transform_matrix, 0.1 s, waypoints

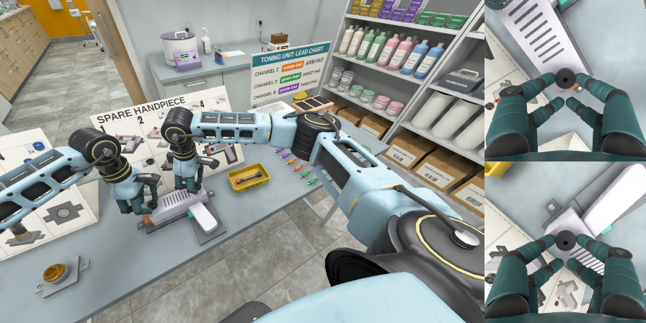R 504 -70 81, 4 6 -100, -78 62 0, 26, tips 18 -20 131, 19 22 131, -19 10 128, -19 -10 129. L 503 69 77, -4 -6 -100, -84 54 0, 25, tips 19 20 131, 19 -20 131, -19 -9 127, -19 9 127. Base. Camera 125 -40 538, 61 -34 -72, -49 -87 0
right matrix: -0.619 -0.784 0.045 0.504 -0.781 0.621 0.060 -0.070 -0.075 0.002 -0.997 0.081; gripper: 0.026; thumb: 0.018 -0.020 0.131; index: 0.019 0.022 0.131; middle: -0.019 0.010 0.128; ring: -0.019 -0.010 0.129
left matrix: -0.534 -0.845 -0.039 0.503 -0.842 0.535 -0.065 0.069 0.076 -0.001 -0.997 0.077; gripper: 0.025; thumb: 0.019 0.020 0.131; index: 0.019 -0.020 0.131; middle: -0.019 -0.009 0.127; ring: -0.019 0.009 0.127
base: 0.000 0.000 0.000

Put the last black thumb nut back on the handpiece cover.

right matrix: -0.068 -0.998 0.006 0.494 -0.993 0.068 0.092 -0.066 -0.092 0.000 -0.996 0.081; gripper: 0.035; thumb: 0.018 -0.025 0.131; index: 0.019 0.027 0.131; middle: -0.019 0.022 0.130; ring: -0.019 -0.021 0.131
left matrix: 0.038 -0.999 0.000 0.491 -0.995 -0.037 -0.092 0.073 0.092 0.004 -0.996 0.077; gripper: 0.032; thumb: 0.019 0.025 0.131; index: 0.019 -0.023 0.131; middle: -0.019 -0.021 0.130; ring: -0.019 0.021 0.130
